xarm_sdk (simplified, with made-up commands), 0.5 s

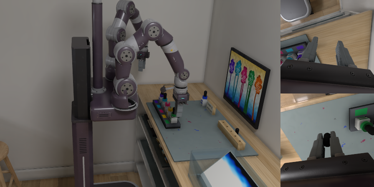R 344 -184 150, 0 -1 -100, 1 100 -1, 18. L 256 387 205, 0 0 -100, 45 89 0, 46. Base. Camera -152 -1610 898, 18 90 -40, 98 -18 4
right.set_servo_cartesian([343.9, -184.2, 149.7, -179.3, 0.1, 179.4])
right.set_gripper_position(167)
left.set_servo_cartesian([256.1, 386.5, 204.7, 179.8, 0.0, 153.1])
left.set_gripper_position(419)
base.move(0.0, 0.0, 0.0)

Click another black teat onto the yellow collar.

right.set_servo_cartesian([356.4, -47.3, 159.0, -180.1, 0.2, 181.4])
right.set_gripper_position(5)
left.set_servo_cartesian([256.2, 387.0, 204.4, 179.9, 0.0, 153.1])
base.move(0.0, 0.1, 0.0)
